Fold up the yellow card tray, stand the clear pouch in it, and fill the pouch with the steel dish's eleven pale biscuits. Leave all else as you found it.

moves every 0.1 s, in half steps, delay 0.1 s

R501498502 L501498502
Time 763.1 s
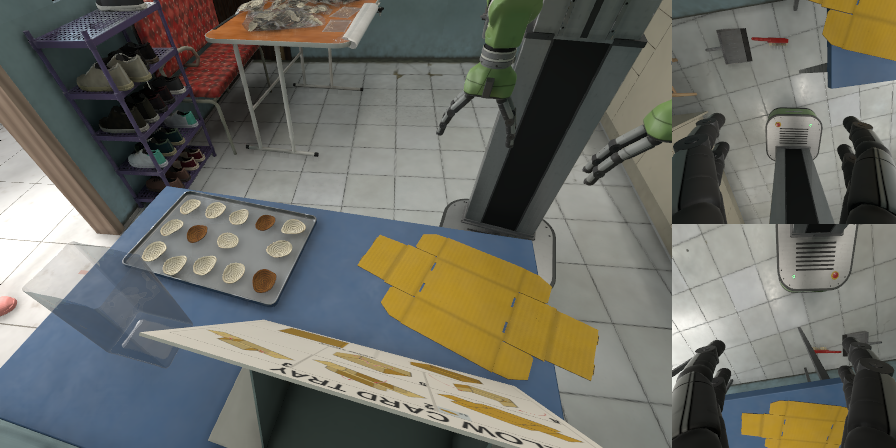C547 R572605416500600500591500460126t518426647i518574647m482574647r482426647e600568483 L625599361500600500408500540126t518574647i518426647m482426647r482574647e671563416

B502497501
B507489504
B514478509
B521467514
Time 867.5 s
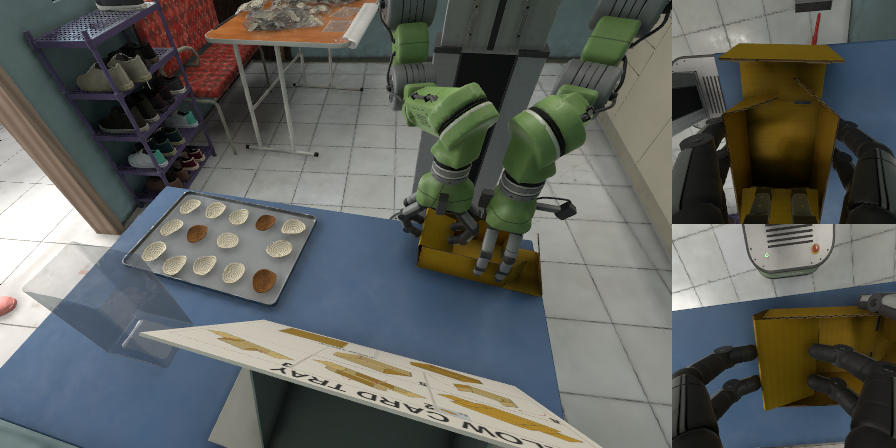C547 R542626360500600500594500465049t518467631i518532631m482532631r482467631e536585433 L566628350500600500466500406103t519556648i518437650m482437649r482556648e615579409

hold
Rm500499500 Li500507502m500503501r500490501
Rr500501499 Lt500499500i500502500m500501500r500497500
Rt500501499 Lt500501500i500499500m500499500r500501500
Lt500502500m500499500r500501500
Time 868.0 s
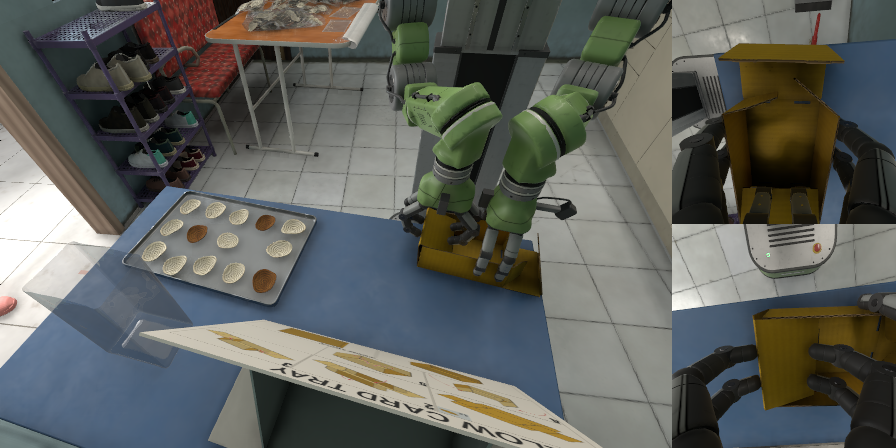C547 R542626360500600500594500465049t518467631i518532631m482532631r482467631e537585433 L566628350500600500466500406104t519556648i518437650m482436649r482556648e615579409

Lt500502500i500499500m500498500r500502500
Rt500501499 Lt500503500i500498500m500498500r500502500
Lt500503500i500497499m500497499r500503500
Rt500501500
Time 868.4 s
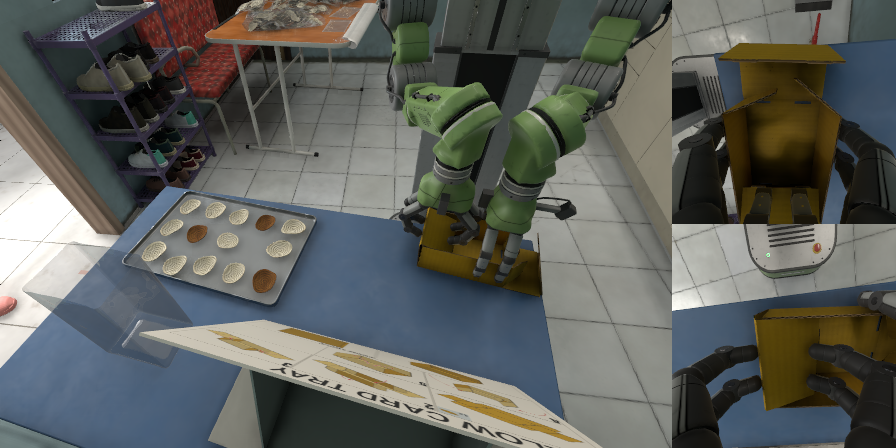C547 R542626360500600500594500465048t518468630i518532631m482532631r482468630e537585433 L566628350500600500466500406109t519559648i518434649m482433649r482559648e615579409

Rt500500501m500501500 Li500498500m500499500
Rr500500501 Li500499500
hold
Li500501500
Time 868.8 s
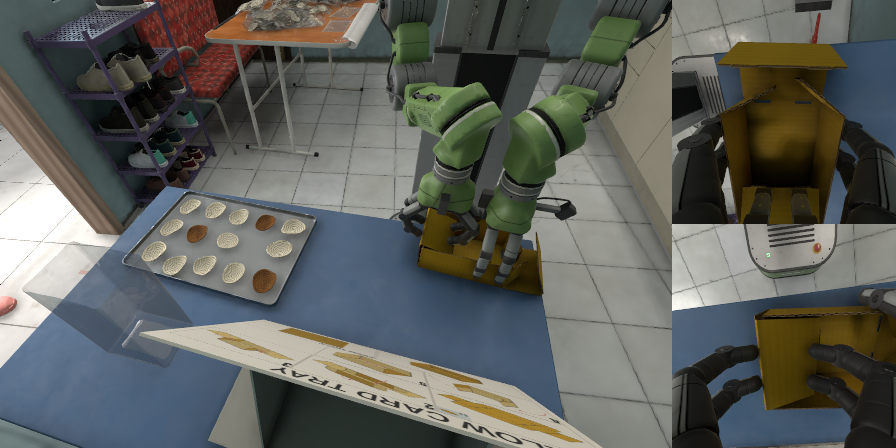C547 R542626360500600500594500465048t518468631i518532631m482532631r482468630e537585433 L566628350500600500466500406115t519562648i518431648m482431648r482561648e615579409

hold
hold
R501502502t500504500i500495500m500495500r500505500
R504508503
R502520504i500495500m500495500r500505500
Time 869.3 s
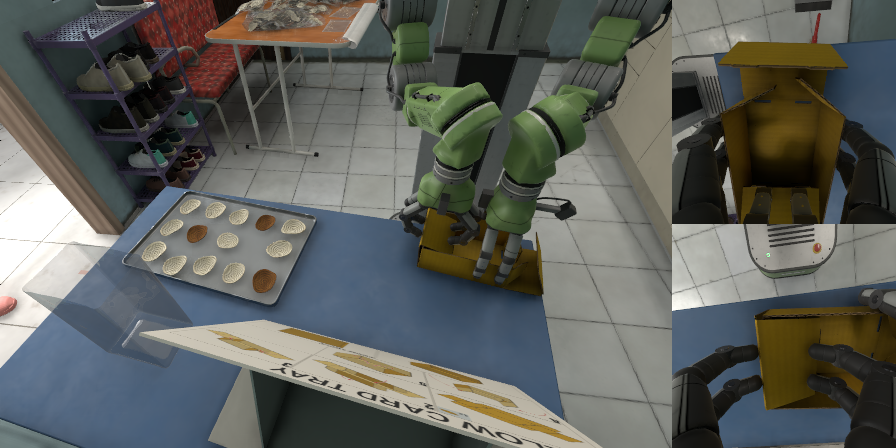C547 R542626360500600500594500465047t518469631i518531631m482532631r482469631e537585433 L566628350500600500466500406114t519562648i518432648m482431649r482561648e615579409

R499530503t500506500i500495500m500495500r500505500
R495530503i500495500m500495500r500501500
R495524503i500495500m500495500
R496518505t500497499i500495500m500495500
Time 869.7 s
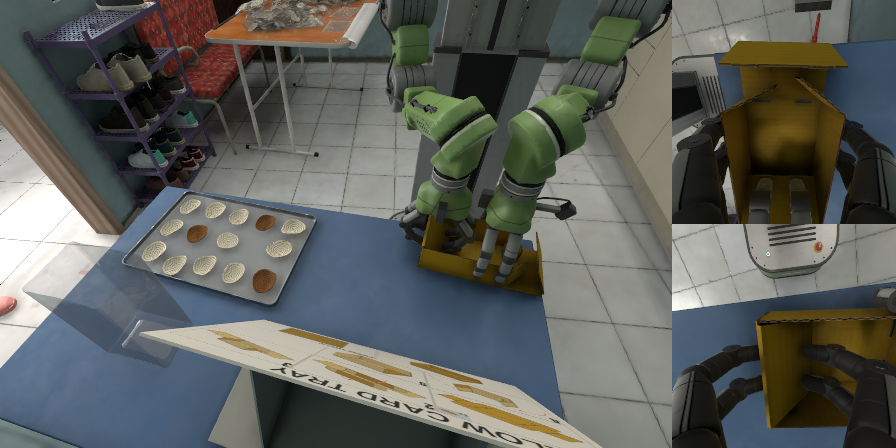C547 R541632360500600501594501466034t518475631i518525631m482525631r482474631e536587435 L566628350500600500466500406114t519562648i518432648m482431649r482561648e615579409

R496512505i500495500m500495500
R495508503i500495500m500495500
R493508504t500499500i500495500m500495500
R493504504i500495500m500495500
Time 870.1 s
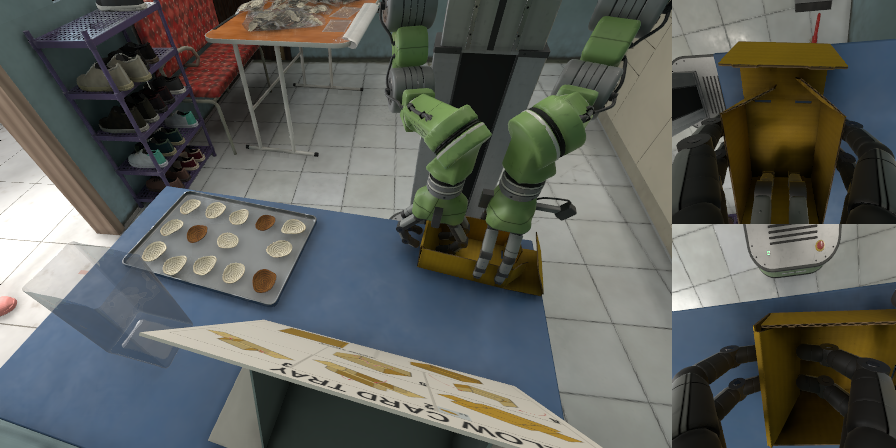C547 R540635360500600500594500465031t518473630i518519631m482520631r482473631e536588436 L566628350500600500466500406114t519562648i518432648m482431649r482561648e615579409

R494502506i500495500m500495500
R495500503i500495500m500495500
R495500503i500495500m500495500
R495500503i500501500m500495500
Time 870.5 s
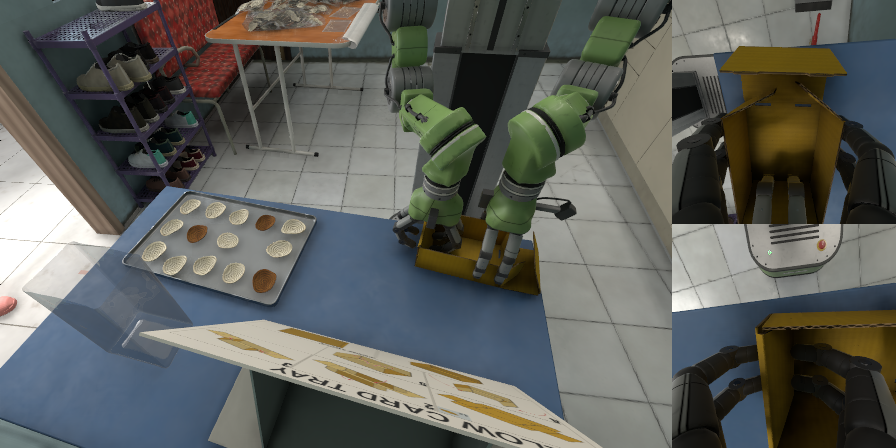C547 R539636361500600500594500465025t518472630i518514631m482514631r482473631e536588436 L566628350500600500466500406114t519562648i518432648m482431649r482561648e615579409

R496500505i500502500m500495500
Rt500506500i500497499m500498499r500503499
Rt500510498i500490495m500493495r500510496
Rt500512496i500485492m500488492r500515494 Li500502501
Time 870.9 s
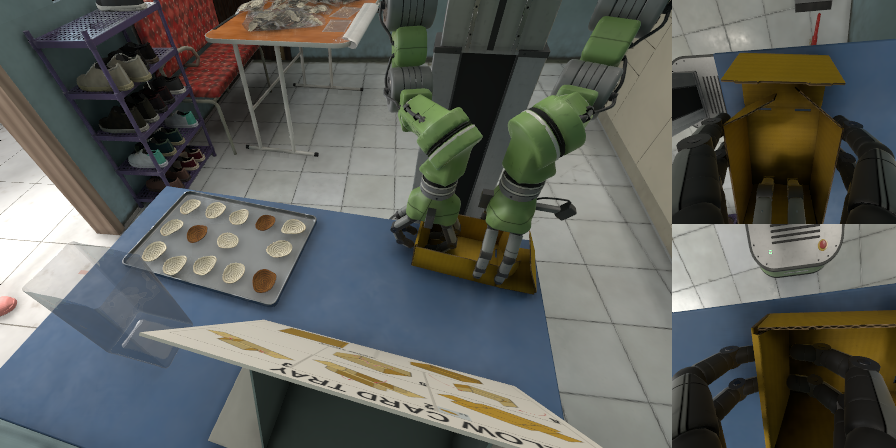C547 R538636361500600500594500466023t518474630i518513631m482510631r482474631e536588437 L566628350500600500466500406114t519562648i518432648m482431649r482561648e615579409

Rt500510496i500487492m500487492r500514494 Li500503501
R501504502t500509497i500489495m500489495r500512496 Li500504501
R501510502t500507498i500491497m500492497 Li500504501
R501512502 Li500504501
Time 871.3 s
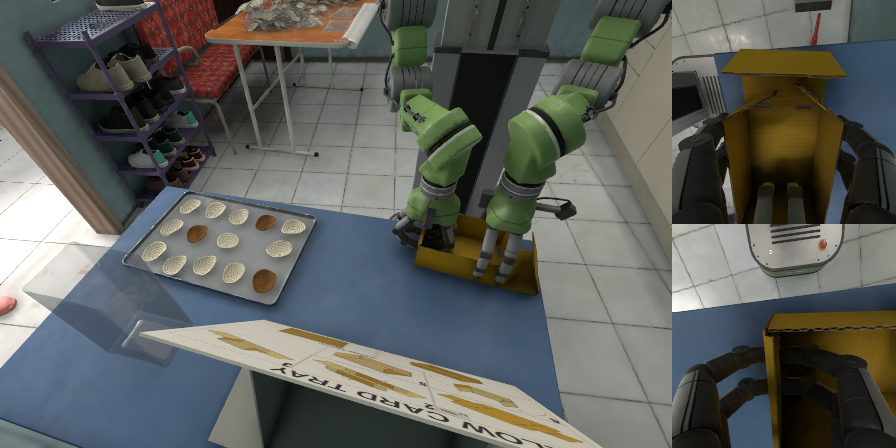C547 R538636361500600500594500465003t518484628i518502626m482502626r482484627e536588437 L566628350500600500466500406113t519562648i518433649m482431649r482561648e615579409

R501512502t500507497
Ri500491495 Li500503501m500502501r500499501
Lt500499501m500503501r500499501
Lm500504501
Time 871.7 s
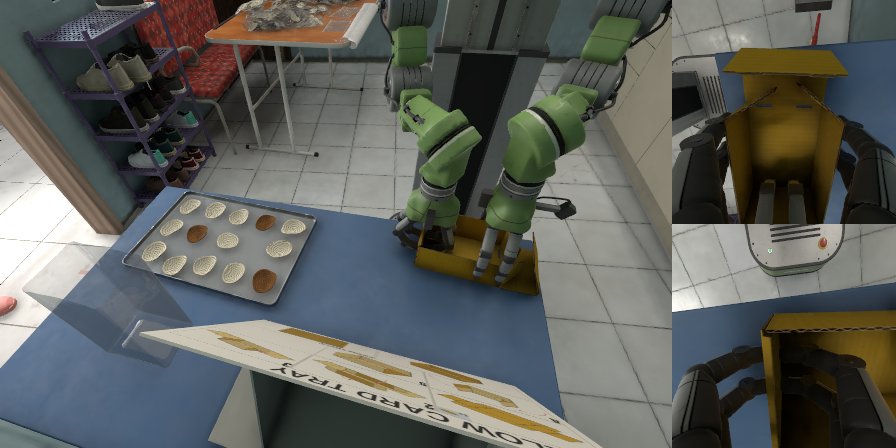C547 R538637361500600500594500465002t518484628i518502626m482502627r482484628e536589437 L566628351500600500466500406111t519562648i518436650m482432649r482562648e615579409

Lm500504500
Lm500504500
hold
R501512502i500490494m500492497r500510495 Lt500498500m500502500
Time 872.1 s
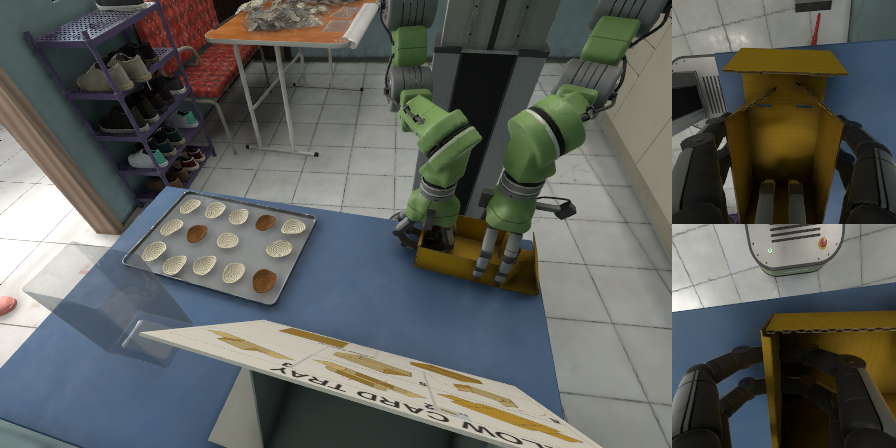C547 R538637361500600500594500465002t519484628i518502626m482502627r482484628e536589437 L566628351500600500466500406110t519563649i518436650m482437649r482562648e615579409

R501516502
R501520502
R499522503i500491496m500491494r500510496
R499524503
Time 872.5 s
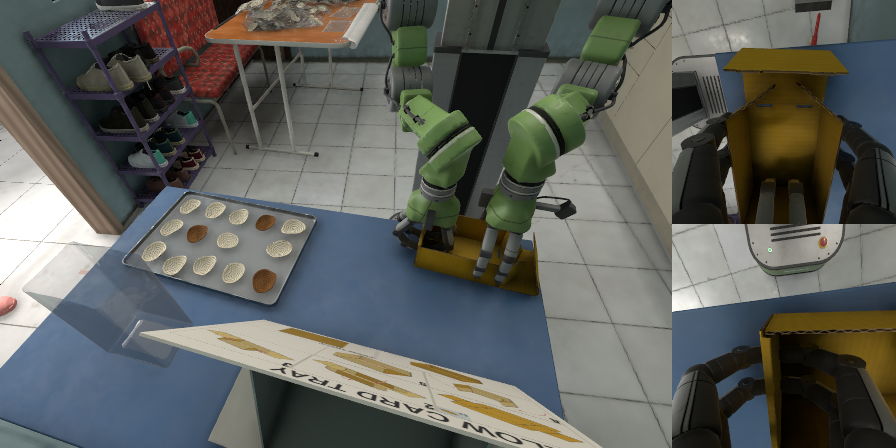C547 R538637361499600499594500465002t518484628i518502626m482502627r482484627e536589437 L566628351500600500466500406109t519562649i518437650m482438649r482562648e615579409

R499524503 Lm500499500r500499500
Li500500501
hold
Lm500501500
R500518504t500505499i500493497m500493497r500508498 Li500501500
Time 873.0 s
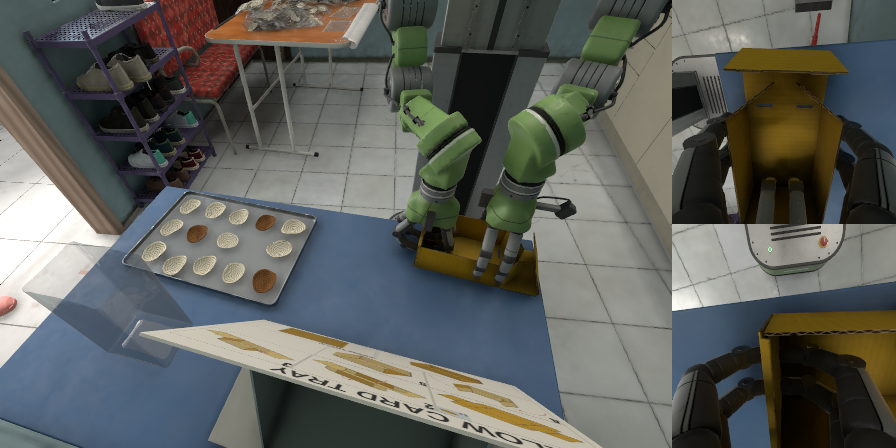C547 R538638361499600499594500465002t518484628i518502626m482502626r482484627e536589437 L566628351500600500466500406110t519562649i518436650m482437649r482562648e614579408

R500506504t500502499i500497499m500497499r500503499
R500494504t500499500i500501500m500501500r500500501
R497490504t500498500r500499500
Rt500498500i500502500m500502500r500498500 Lt500501500m500501500r500501500
R498494505t500498500i500502500m500502500r500497500
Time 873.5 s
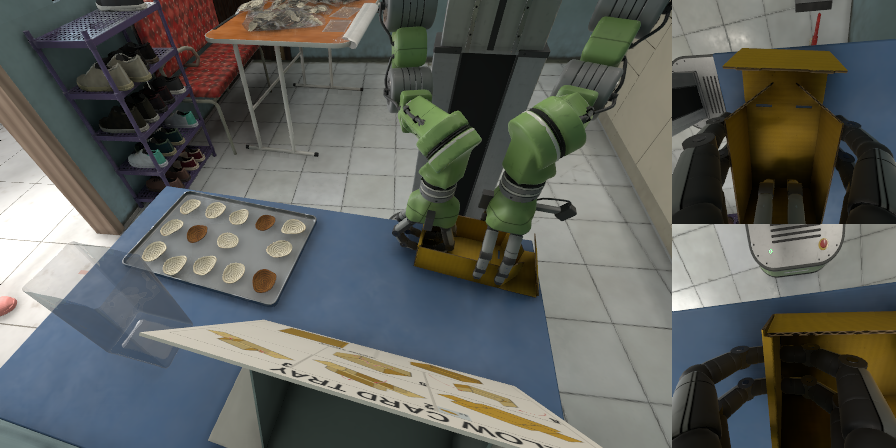C547 R538637361500600500594501465005t518483628i518504627m482503627r482483628e536589437 L566628350500600500466501406110t519561649i518435650m482437649r482561648e615579408

R497494506t500495501i500508501m500508501r500494501 Li500501500
R496492505i500518502m500515503r500493502
R496492502498500501500t500498502i500520502m500514503 Li500499500
R496488502488504507500i500513502m500511502r500498502 Li500499500
